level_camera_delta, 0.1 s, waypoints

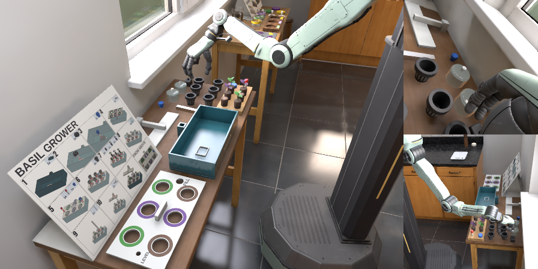R -18 652 1348, 0 100 0, -93 0 -36, 61, tips 20 16 148, 31 96 150, 8 97 149, -13 48 80. Base. Camera 730, 0 60 80, 100 1 0

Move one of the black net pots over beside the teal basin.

R500531499t500500500i500500500m500500501r500500499 B500500500
